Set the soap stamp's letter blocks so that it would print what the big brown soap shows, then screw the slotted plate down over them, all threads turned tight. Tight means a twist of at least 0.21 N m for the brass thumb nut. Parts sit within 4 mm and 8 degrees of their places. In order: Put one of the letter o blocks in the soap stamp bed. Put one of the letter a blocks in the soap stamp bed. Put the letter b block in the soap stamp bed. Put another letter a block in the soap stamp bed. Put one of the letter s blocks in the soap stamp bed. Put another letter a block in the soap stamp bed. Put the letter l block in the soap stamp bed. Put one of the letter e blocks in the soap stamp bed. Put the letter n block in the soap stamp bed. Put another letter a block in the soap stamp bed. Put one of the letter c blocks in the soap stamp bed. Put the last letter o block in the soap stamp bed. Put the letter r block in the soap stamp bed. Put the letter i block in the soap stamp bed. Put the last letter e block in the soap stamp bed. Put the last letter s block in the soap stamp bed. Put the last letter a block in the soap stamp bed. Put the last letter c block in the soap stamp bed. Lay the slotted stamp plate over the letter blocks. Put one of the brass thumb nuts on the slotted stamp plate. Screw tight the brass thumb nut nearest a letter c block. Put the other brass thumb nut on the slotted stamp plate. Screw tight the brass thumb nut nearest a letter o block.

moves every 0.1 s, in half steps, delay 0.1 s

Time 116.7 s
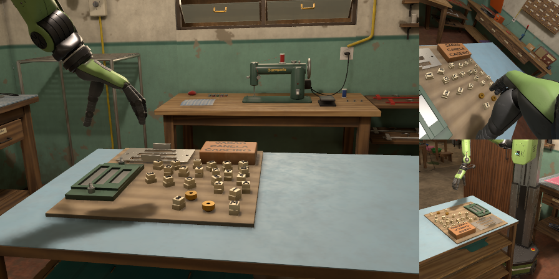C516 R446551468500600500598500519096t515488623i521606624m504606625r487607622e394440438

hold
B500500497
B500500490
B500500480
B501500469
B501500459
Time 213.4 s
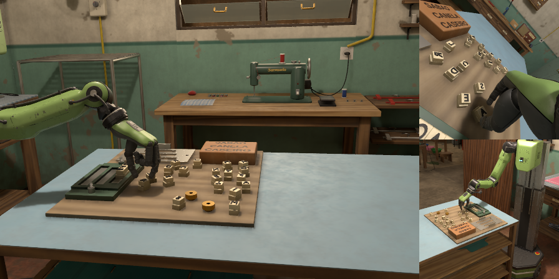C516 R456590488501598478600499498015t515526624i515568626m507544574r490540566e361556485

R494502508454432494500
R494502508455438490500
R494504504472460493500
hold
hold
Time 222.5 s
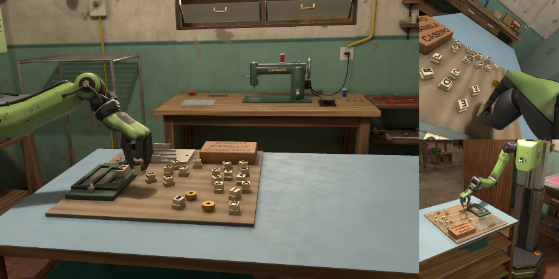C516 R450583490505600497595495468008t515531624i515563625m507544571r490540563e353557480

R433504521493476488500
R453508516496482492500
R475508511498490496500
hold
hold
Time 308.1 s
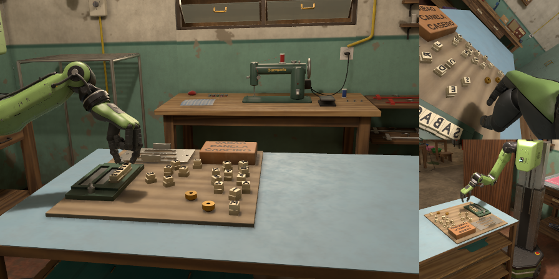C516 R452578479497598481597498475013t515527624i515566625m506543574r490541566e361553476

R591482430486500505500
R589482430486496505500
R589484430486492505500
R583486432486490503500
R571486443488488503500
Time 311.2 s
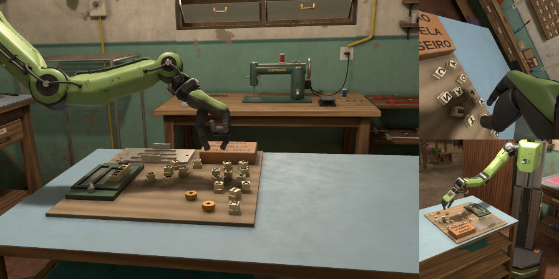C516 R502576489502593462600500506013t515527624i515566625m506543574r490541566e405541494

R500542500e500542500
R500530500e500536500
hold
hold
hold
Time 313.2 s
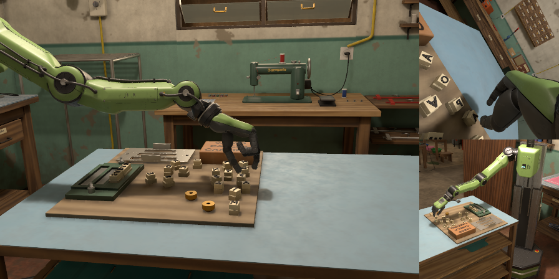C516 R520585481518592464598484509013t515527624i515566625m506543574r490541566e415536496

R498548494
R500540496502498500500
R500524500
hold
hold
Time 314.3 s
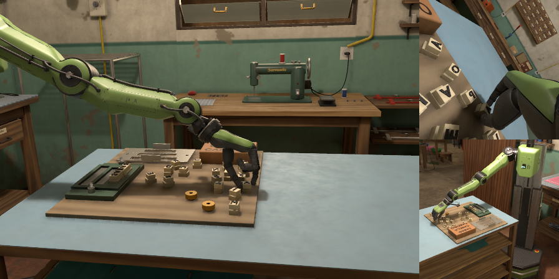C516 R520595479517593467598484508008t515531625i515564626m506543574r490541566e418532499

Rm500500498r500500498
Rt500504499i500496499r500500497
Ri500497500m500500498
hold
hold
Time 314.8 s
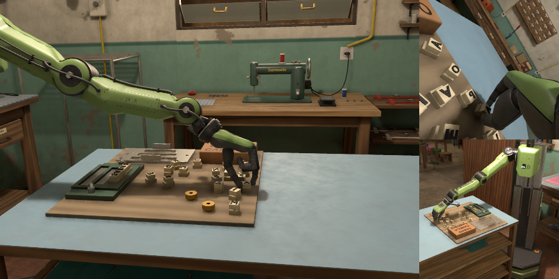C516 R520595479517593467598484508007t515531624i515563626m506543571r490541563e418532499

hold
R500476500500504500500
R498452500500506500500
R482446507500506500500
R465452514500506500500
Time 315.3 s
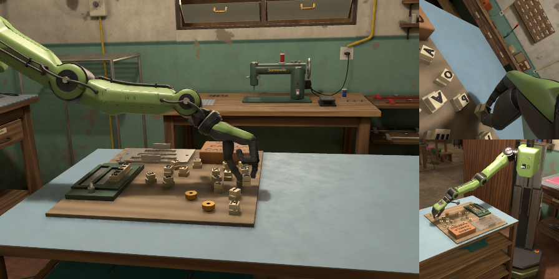C516 R519587480516593466599484505007t515531624i515563626m506543571r490541563e414537496

R443468521500506500500
R425484530
R410496536500500500500
R402500539500498500500
R406508537500496500500
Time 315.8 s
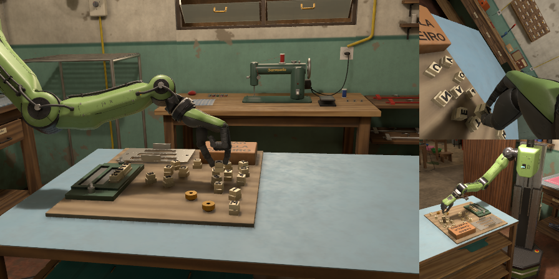C516 R498583488516593466599484503007t515531624i515563626m506543571r490541563e396553486

R435534527500492500500
R469556516500490502500
R492558508500492502500
R500544504
R500522502500498500500
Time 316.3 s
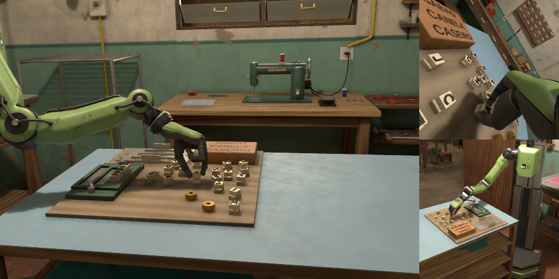C516 R489594491518593467598485509007t515531624i515563626m506543571r490541563e386559484

hold
Rt501503500m500500499r500500499
R500502500500500500500
hold
R500500500t501502499i500498499
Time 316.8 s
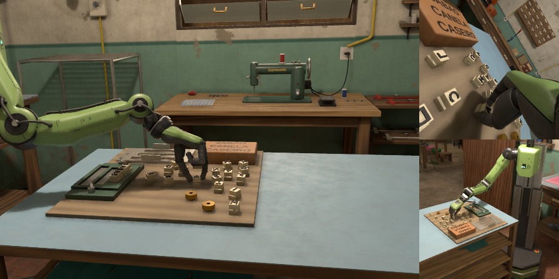C516 R489595491518593467598485510008t515531625i515563626m507543570r490541562e386559484

Rt500501500i500499500
Rt500499500i500501500
Rt500498500i500503500
Rt500496500i500504500
Rt500495500i500505500m500500501r500500501
Rt500497500i499503500m500500502r500500502
Rr500500503
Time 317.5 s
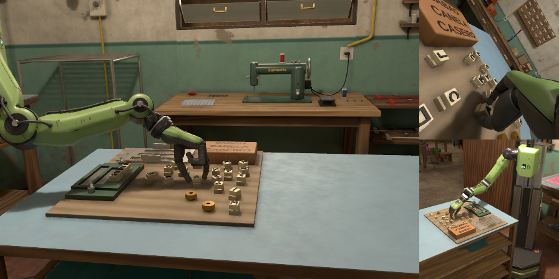C516 R489595491518593467598485510016t515526625i515569626m507543572r490541564e386559484

Ri500499500m500500502
Rm500500502r500500502
R500498500
R500492500
R500486502498500502500
R504480502493504518500
R506480502491508530500
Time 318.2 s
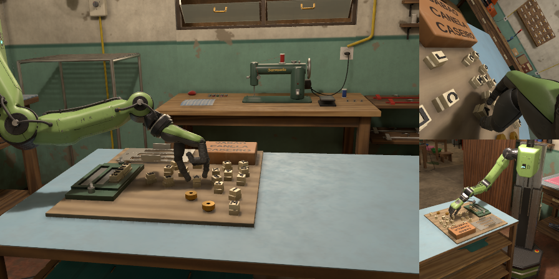C516 R489593491516593466599487509015t515526625i515568626m507543574r490541566e389558486

R506486504495506522500
hold
hold
hold
hold
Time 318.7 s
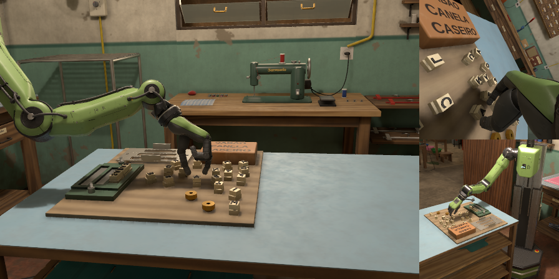C516 R489591491502593463600500506015t515526625i515568626m507543574r490541566e394556489

R500516502496492500500
R500530500492484500500
R500524500494488500500
hold
R500500502
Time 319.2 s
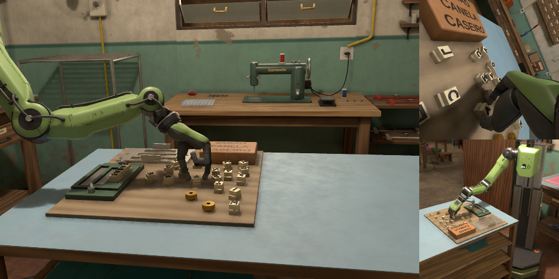C516 R490595491505591459599501514015t515526625i515568626m507543574r490541566e393557489

hold
Rt501506500i500495500
Ri500494500
Rt500506500i500494500
Rt500506500i501493500
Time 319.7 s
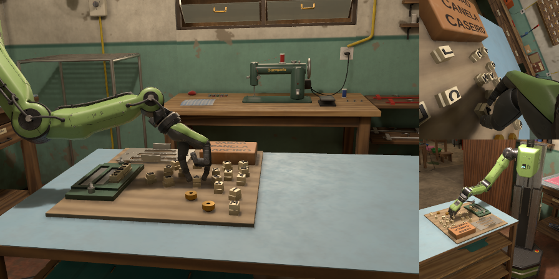C516 R490595491505591460599500514009t515530625i515564626m507543574r490541566e392557489

Rt500504499i500495499
Rm500500499r500500498
Rm500500498
Ri501497499m500500497r500500497
hold
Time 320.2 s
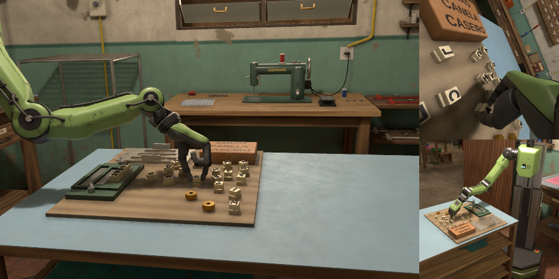C516 R490595491505591460599500514008t515530625i515562626m507543572r490541564e392557489

hold
R502500498512518499500
R504500496524540501500
R504500494530550499500
R502500494530550497500
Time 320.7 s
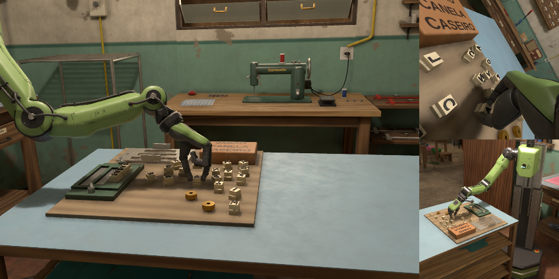C516 R490595491498596473600500490007t514530625i516562626m507543571r490541563e395555490

R500500494528548495500
R498500494528548493500
R498500494527550489500
R498500492527550487500t503503499i500497499
R496500492527548483500
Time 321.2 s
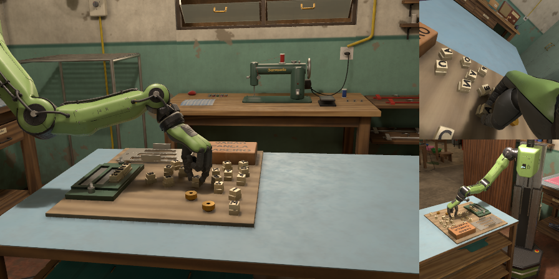C516 R490595491500600500585500448007t515531625i516562626m507543571r490541563e396554489

R496502494527544479500
R494502496529542475500
R494502496527536473500
R496500498517522481500
hold
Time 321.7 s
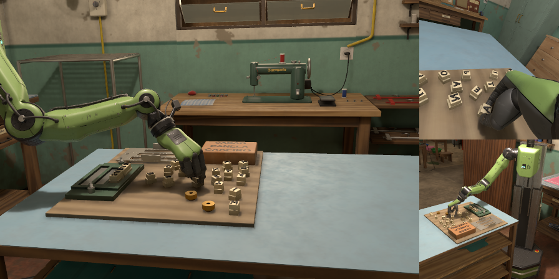C516 R489595490523595519563500422008t516530624i516562626m507543571r490541563e389557484

Rt499503499
R500500500500500500500
R500500500
Ri500498499
Rt500501500i500499500
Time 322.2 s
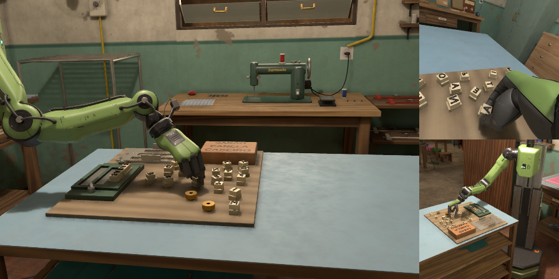C516 R489595490524595519563500422008t516530624i515562626m507543571r490541563e389557484

Rt500499500i500501500
Rt500498500i500502500
Rt501497500i500504500
Rt501496500i500504500
Rt500498500i500504500m500500501r500500501
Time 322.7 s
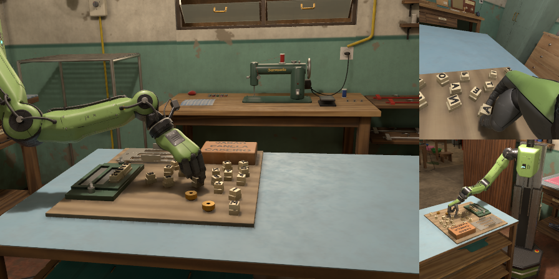C516 R489595490524595519563500422013t516527624i516566626m507543571r490541563e389557484

Rm500500502r500500502
Rt499500500r500500503
Rm500500502
hold
R500494500
R500486500498498502500
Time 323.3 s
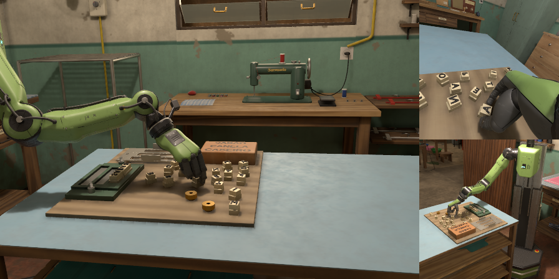C516 R489595491524595519563500422015t515526624i516568626m507543573r490541566e389557484

R502478502486486511500
R504476504477472523500m499500501
R506484508467454530500
R508492508461440530500
R504498508459432526500
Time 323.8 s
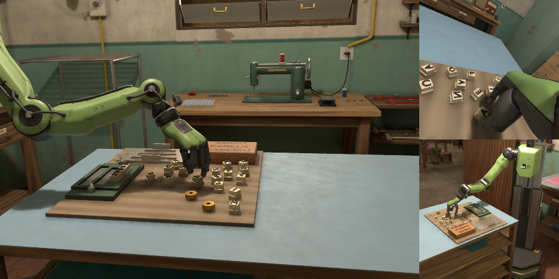C516 R490591491502600500584499446015t515526624i516568626m506543574r490541566e396554488

R502500508459428520500
R498500508459428512500
R496500508456428508500
R494502508454428502500
R494504508458434496500
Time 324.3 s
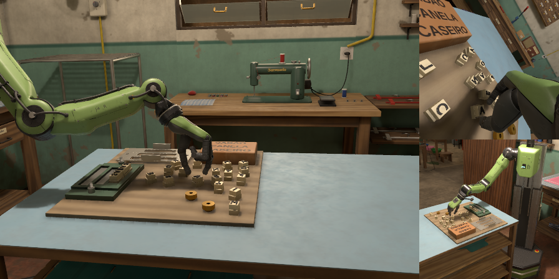C516 R490590491504592461600500509015t515526624i516568626m506543574r490541566e393556489

R496502506474458495500
R498502502490484498500
hold
hold
R498502504488482497500
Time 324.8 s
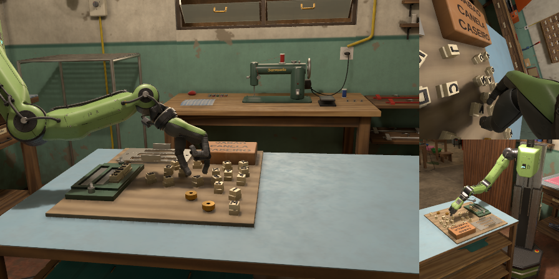C516 R490591491514586452596500528015t515526624i516568626m506543574r490541566e390558488

R496504504476462491500
R494508504469456485500
R494512504471458483500
R496520502479470487500
R498526502490484492500
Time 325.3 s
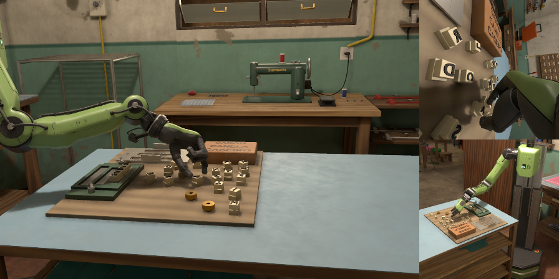C516 R490593492541571442581500558015t515526624i516568626m506543574r490541566e382561484

R500518502
R500508502500498500500
hold
R500500500500500500500
Rt500504500i500495500
Rt500505500
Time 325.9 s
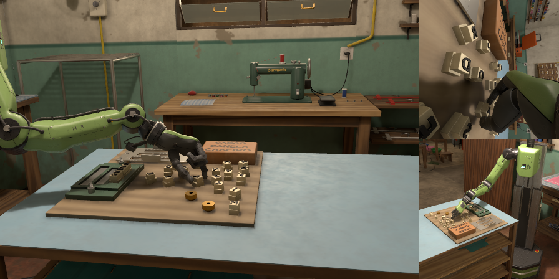C516 R490595492543570443580500560014t515526624i516568626m506543574r490541566e381562484

Rt500505500i500494500
Rt500504500i500494500
Rt500504500i500494500
Rt500503499i500496499m500500499
Rm500500498r500500498
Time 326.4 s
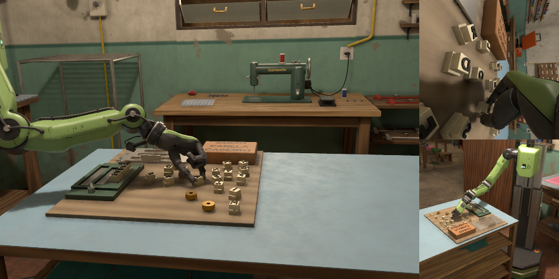C516 R490595492543570443580500560008t515530625i515562626m506543574r490541566e381562484

Rm500500497
Rt500503499i500498499r500500498
hold
hold
R502498500514520509500
R506498500529538517500
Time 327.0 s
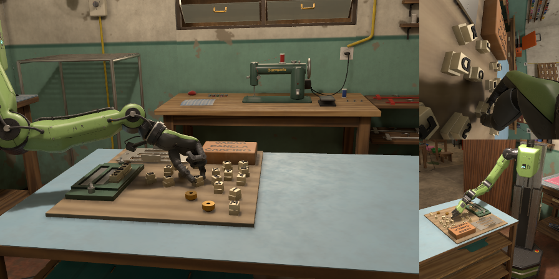C516 R490595492542570443580500559008t515530624i515562626m506543572r490541563e382561485

R508496500535548518500
R508498498535550516500
R506498496535550512500
R504498494534550508500
R504498494534552504500
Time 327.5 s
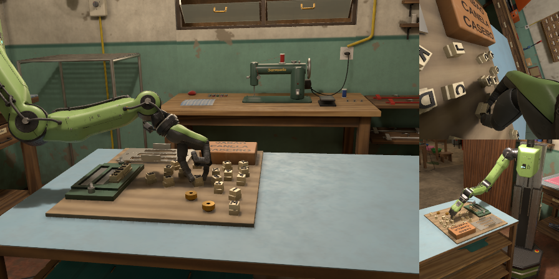C516 R490595492508590458598500518008t515530624i515562626m506543572r490541563e393557490

R504498494532554500500
R502498492532554498500
R502498492532554494500
R500500494530552491500
R498500494529552489500
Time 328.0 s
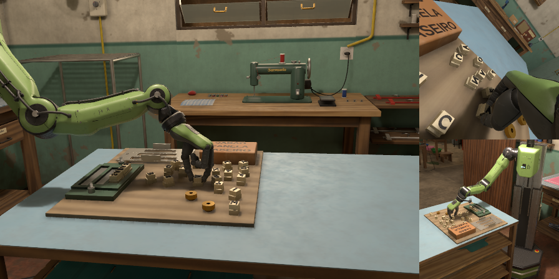C516 R491595492496599487595500469008t515530624i515562626m506543572r490541563e397554490

R496500492529552485500
R496500494527550483500
R498500496517530487500
hold
R500500500500502500500
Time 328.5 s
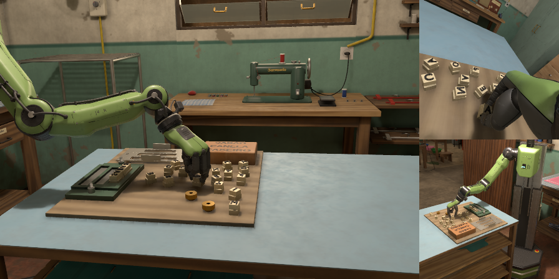C516 R490595491507599508577500437008t515530624i515562626m506543572r490541563e395555488

hold
R500500500500500500500
Rt500502500m500500499r500500499
Rt500501500i500499500
Rt500499500i500501500m500500501r500500501
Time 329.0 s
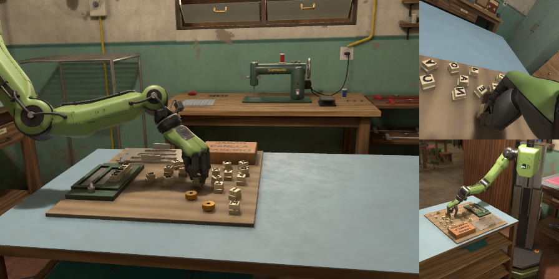C516 R490595491507599508577500436008t515530624i515562626m506544571r490541563e395555488

Rt500498500i500502500m500500501r500500501
Rt500496500i500504500
Rt500496500i499504500
Rt500498500i499504500
Rm500500501r500500501
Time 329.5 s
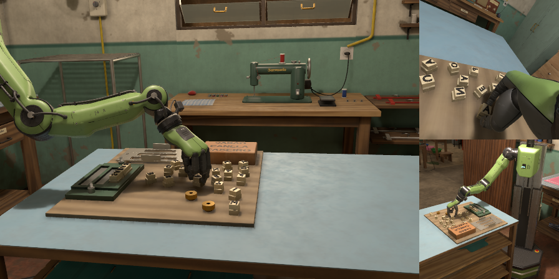C516 R490595491506599508577500436015t514525625i515567626m506544572r490541564e395555488

Ri500501500m500500502r500500502
Rt501500500
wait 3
R500494502
R500486502498498500500
R502478502492488506500
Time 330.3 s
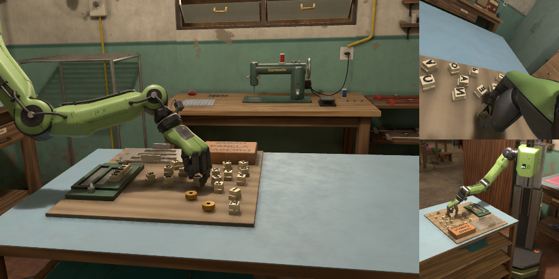C516 R490594491506600507578500437015t515526624i515568626m506544574r490541566e395555488

R502474502486480511500
R502484502490484508500
R500494502
hold
R500500500500500500500
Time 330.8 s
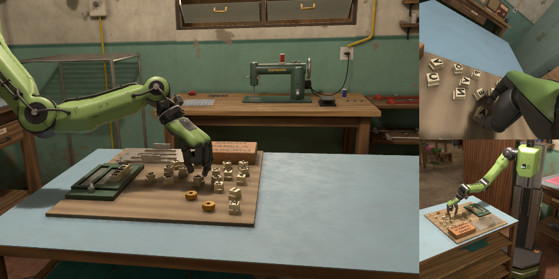C516 R490590491501600501583500445015t515526624i515568626m506544574r490541566e397553489

R500504500
R500516500504504498500
R502528500508508496500
R502522500506506496500
R500508500
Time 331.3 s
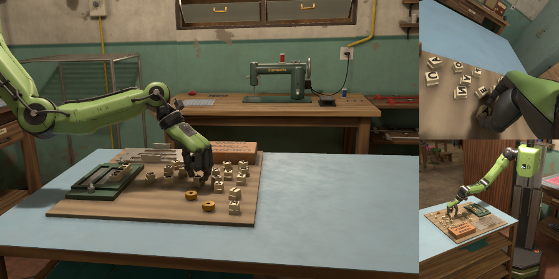C516 R491595491503600504581500442015t515526624i515568626m506544574r490541566e396554489

hold
hold
R500500500t500505500i500494500
hold
Rt500505500i501493500
Rt500505500i501493500
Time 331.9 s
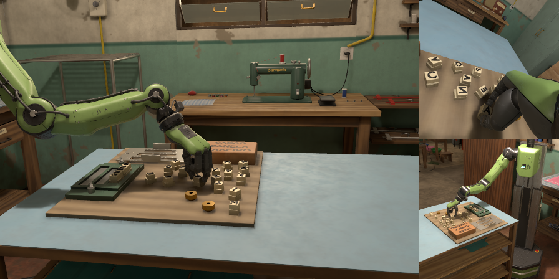C516 R491595491503600505581500442009t515529625i515563626m506544574r490541566e396554489

Rt500502499i501496499
Rt500503499i500496498m500500498r500500499
Rr500500498
Rt500503499m500500497
Ri500498499r500500498
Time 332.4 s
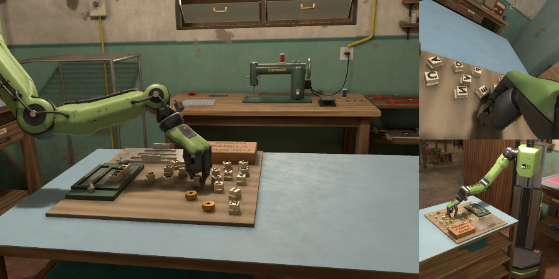C516 R491595491503600505581500442008t515529625i515561625m506544572r490541564e396554489

hold
hold
R500474500500504500500
R494448502500506500500
R473438511498506498500
R443446521498502496500
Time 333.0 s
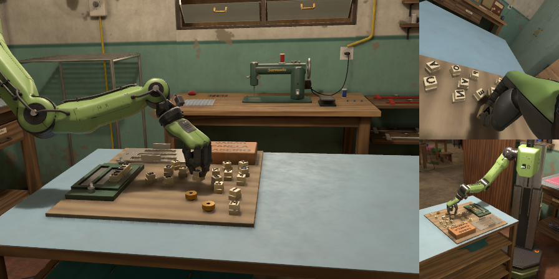C516 R489586492504600504579499439009t515529624i515561625m506544571r490541563e396554488

R411468532496494496500
R390488539496486494500
R380500544496478494500
R378502544496474494500
R380502546496468494500
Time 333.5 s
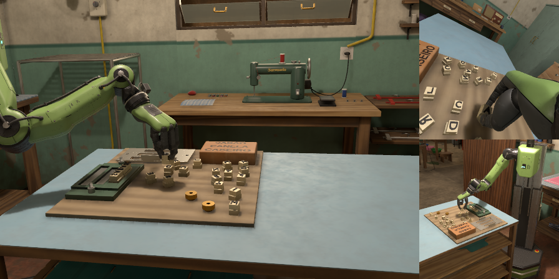C516 R464582501509600501586493449009t515529624i515561625m506544571r490541563e374562477

R384502546498466494500
R394504541498466494500
R408504534498466496500
R427508530500472496500
R449510522500478498500
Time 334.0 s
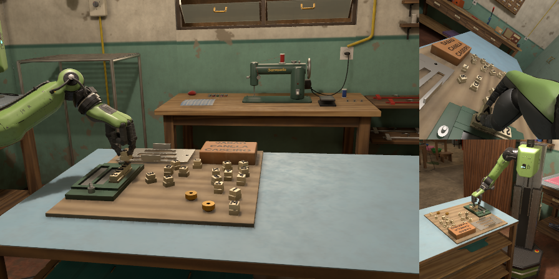C516 R437582510514599502596487477009t515529624i515561625m506544571r490541563e352561467

R473508513500488500500
hold
hold
R500502502
R498504500
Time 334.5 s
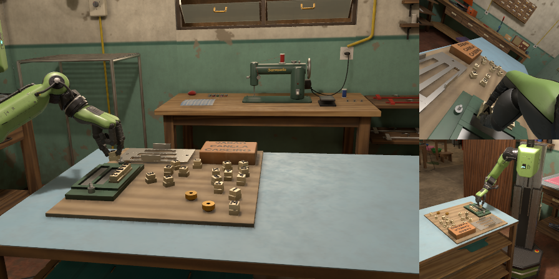C516 R432583512514599503598486484009t515529624i515561625m506544571r490541563e348561467

R498512500504500500500
R498522498506500498500t501503500m500500499
R500526498506500498500
R500524498506500500500
R500520500506500500500
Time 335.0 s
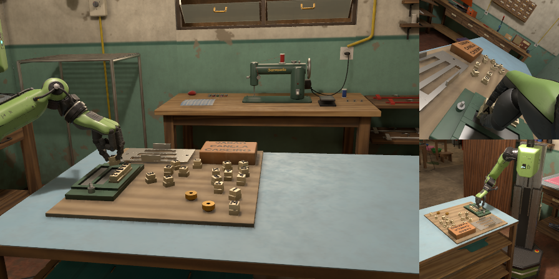C516 R432588512515599507598486483009t516529625i515561625m506544570r490541563e345560465

R498514502
R496508502504500498500
R494504502502500500500
R498504506494500506500
R504504510487500513500
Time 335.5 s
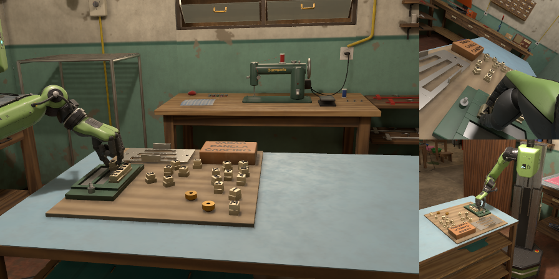C516 R431591512515598510598487483009t516529625i515562625m506544570r490541563e344561466

R508506510483500517500
R510504506485500519500
R506502504491500512500
hold
hold
